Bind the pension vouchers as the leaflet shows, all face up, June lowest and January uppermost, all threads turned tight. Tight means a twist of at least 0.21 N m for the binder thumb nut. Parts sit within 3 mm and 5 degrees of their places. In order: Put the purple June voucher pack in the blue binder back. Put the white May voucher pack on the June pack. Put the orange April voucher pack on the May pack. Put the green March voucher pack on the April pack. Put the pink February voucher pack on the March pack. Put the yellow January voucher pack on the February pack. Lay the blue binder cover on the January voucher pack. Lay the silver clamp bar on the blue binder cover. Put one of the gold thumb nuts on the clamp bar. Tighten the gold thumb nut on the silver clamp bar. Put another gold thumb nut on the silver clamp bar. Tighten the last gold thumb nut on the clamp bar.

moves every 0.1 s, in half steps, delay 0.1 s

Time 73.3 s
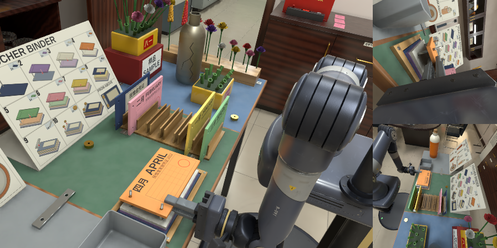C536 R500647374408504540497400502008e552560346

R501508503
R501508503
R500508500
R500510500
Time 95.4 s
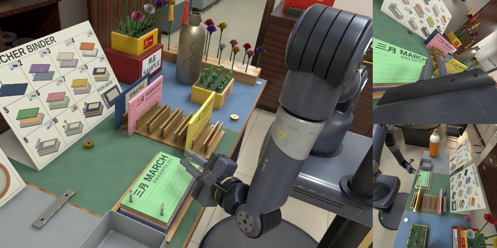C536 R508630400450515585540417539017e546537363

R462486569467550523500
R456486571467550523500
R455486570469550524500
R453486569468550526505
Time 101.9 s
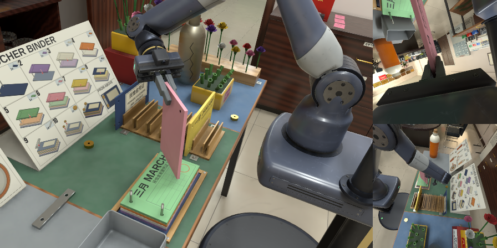C536 R500600404538535415591499541008e534520438

R504506500
hold
hold
R502502501
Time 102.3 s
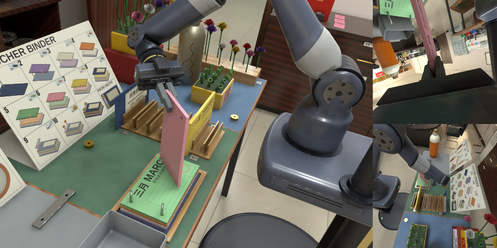C536 R500603403539534414591500541008e533521438

R502506501
R502508501
R502508501
R502508501
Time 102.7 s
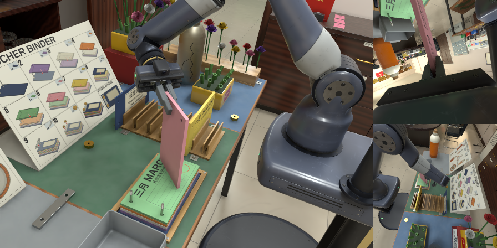C536 R500604404539534414591500541008e532522439

R502498501
hold
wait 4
R502498501499500502518
hold
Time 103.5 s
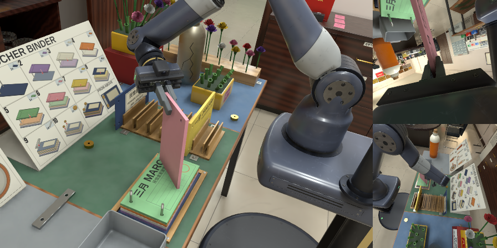C536 R500604404539534414591500541008e532522439

hold
hold
R502500501502500501500
R504502500515500506500
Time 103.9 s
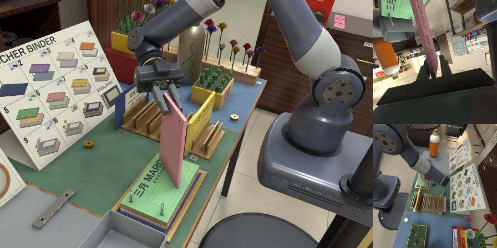C536 R500604404539534414591500541026e533522439

R505504498531500515500
R506506496543502522500
R505506498552502525500
R505506498557500525500
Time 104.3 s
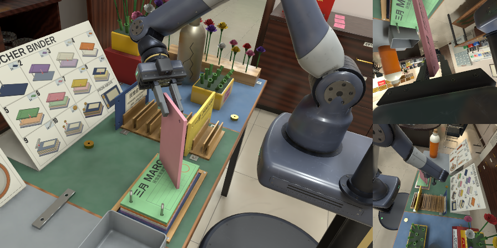C536 R500606403532559426591501540026e543511432

R503506497559500526500
R503506497558500528500
R503504497558500528500
R504504495559500526500
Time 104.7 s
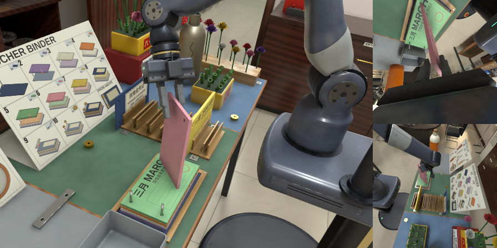C536 R501607402517590460591501541026e559501422

R506502496557500525500
R505500498555500524500
R503500497551500523500
R503502497549500522500
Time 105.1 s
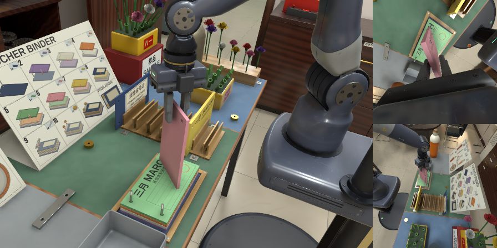C536 R501608401499600501591500541026e568497414

R503502497547500521500
R504502495549500522500
R504502495549500524500
R504502495550502525500
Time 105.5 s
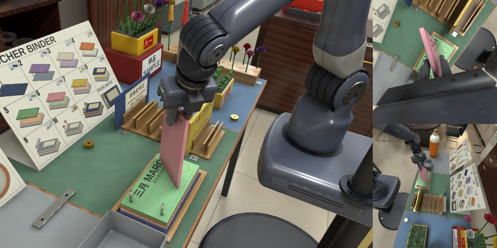C536 R502608399483591537591500541026e568499405

R504502495555502524500
R504500491559500526500
R504500489558500528500
R506500490558500528500
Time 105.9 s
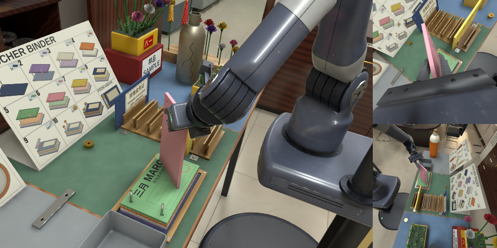C536 R503609397468563571591500541026e561507388

R506500490558500528500
R507500488555500524500
R507500488549500522500
R506500490540500518500
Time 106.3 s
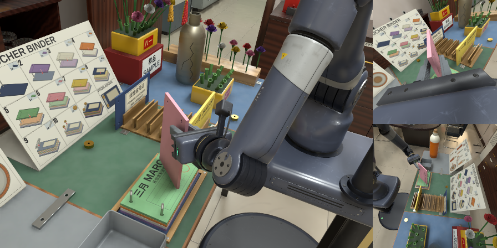C536 R504609394460522589591500541026e553523369

R507500492531500515500
R506500496520502508500
hold
R499500502500500500500
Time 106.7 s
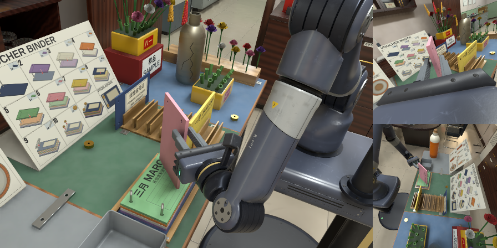C536 R505609392459500591591500541026e550531363

hold
R501498503
hold
R501500503500500500474
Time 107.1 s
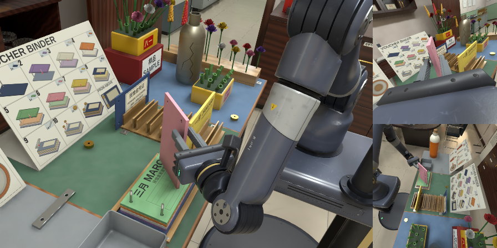C536 R505609392459500591591500541026e550531364

hold
hold
R502498501
hold
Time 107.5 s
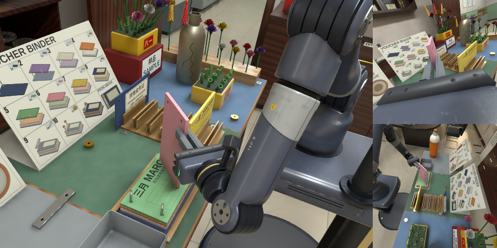C536 R505609392459500591591500541008e550531363

hold
R500494500503498497500
R501482498511494489500
R501478496519488480500
R499492491527482470500
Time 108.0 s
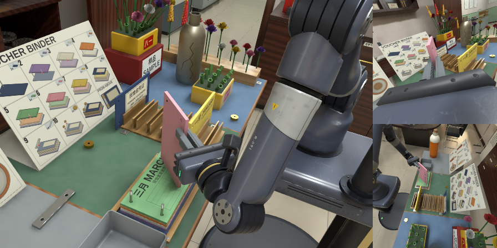C536 R505607392456498590590493544008e552530364

R498510484535478462500
R495520481538478459500
R494524478538478459500
R490528477538476459500
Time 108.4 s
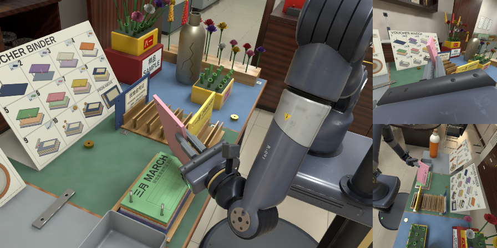C536 R504610388440491580574456550008e553534359

R489530474538476459500
R486532475535478460500
R486536477536478458500
R488540476538478459500
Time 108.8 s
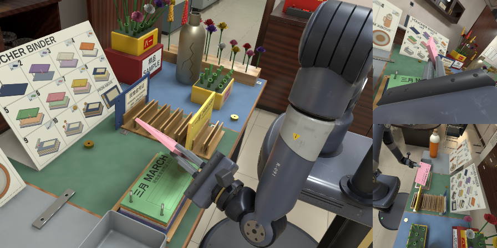C536 R501617382424492565546423544008e554539355

R492540477540478460500
R495540481540478464500
R498540484537480467500
R501538487533482472500
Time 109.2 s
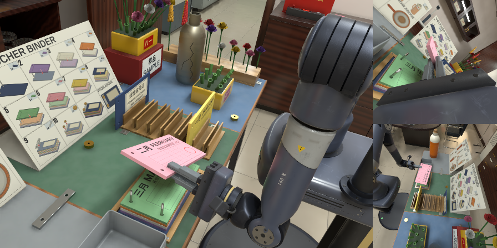C536 R499626377413498549515404522008e554543352

R502532490529484477500
R503530493522488483500
R503524497513492490500
R503512499506496496500
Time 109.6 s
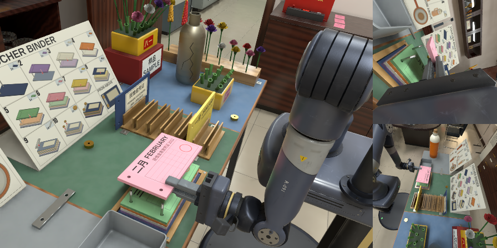C536 R500634374408504540497400504008e554547350

hold
R501498503
hold
hold
hold
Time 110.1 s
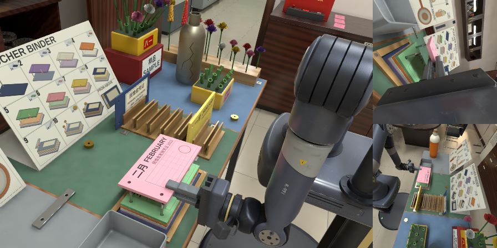C536 R500635374408505539496400502008e554548350

hold
hold
hold
R499498502
hold
R499498502
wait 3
R501502503
R503506503
R504508501
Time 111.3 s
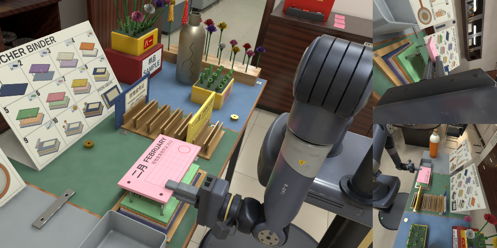C536 R500636374408505539496400502008e553548350

R504508501
R504508501
R504506501
R502508501
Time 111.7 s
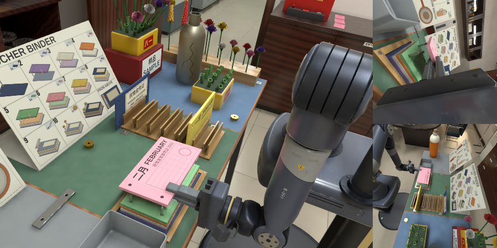C536 R501638374408504539496400502008e553550349

R501508503
R499506502
R499504502
R499502502
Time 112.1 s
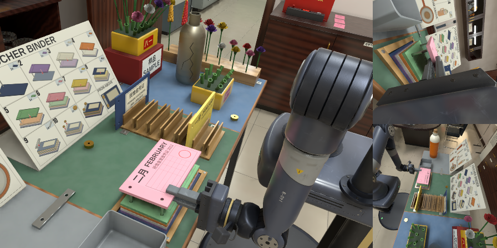C536 R500640374408504539496400502008e553552348

R500502500
R503502499
R504502501
R503502503
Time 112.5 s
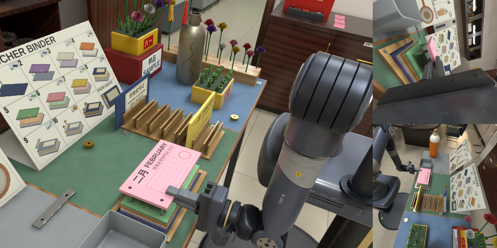C536 R500640374408503539497400502008e553553348

R502502505
R500502504
R499504504
R497506501
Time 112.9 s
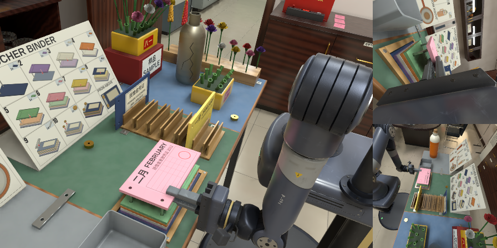C536 R500640374408503538498400502008e553554348

R498508499
R500508500
R502510501
R499498502500500500500
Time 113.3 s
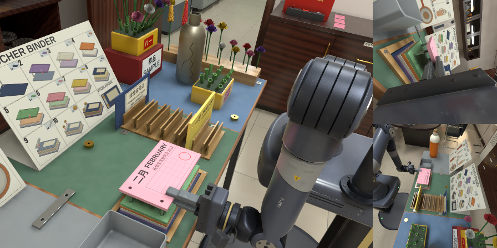C536 R500641374408501539499400502008e553555347

R499498502
hold
hold
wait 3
R502494501500500494500
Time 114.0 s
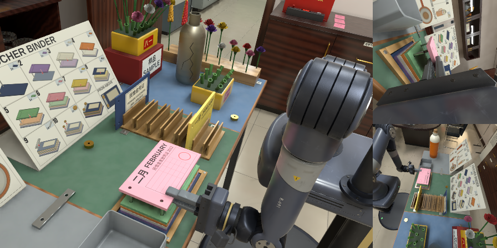C536 R500640374408501539500400502008e552555347

R502488501501498492500
R501490503500498494500
hold
hold
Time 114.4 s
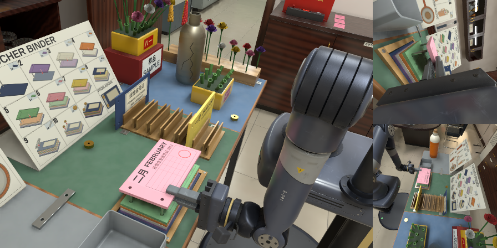C536 R500639374408506538495400502008e553551348

hold
R499498502501502503500
hold
R499498502
R499498502499500502500
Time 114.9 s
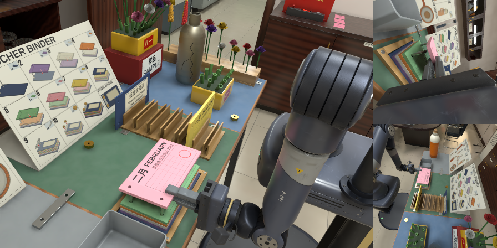C536 R500639374408505539496400502008e553552348

R499500502
R499502502
R499502502
R500502500
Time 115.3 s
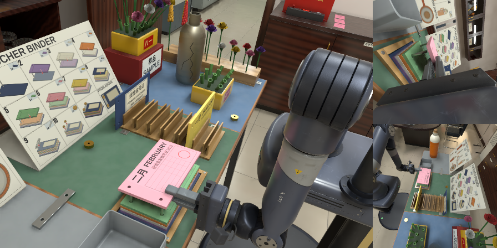C536 R500640374408504539496400502008e553552348

R503500499
R504500501
R503502503
R502502505
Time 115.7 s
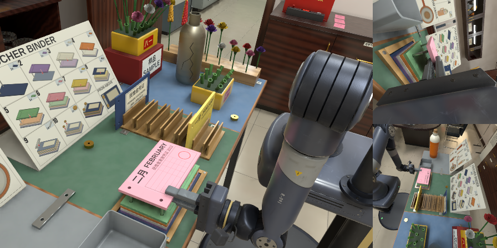C536 R500640374408504539497400502008e553553348

R500502504
R499502504
R497504501
R498506499
